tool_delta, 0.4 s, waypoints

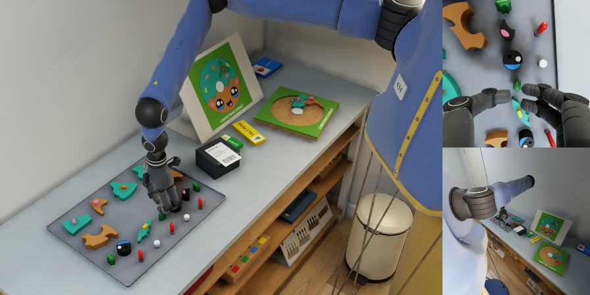R -180 1212 1211, 1 100 -1, 64 -1 -77, 16, tips 0 -20 159, 15 18 160, -15 19 160. Camera 1276, 1 63 78, 100 -1 0

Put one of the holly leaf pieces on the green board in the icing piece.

R503500535500500500499t500501500i500500500m500499500
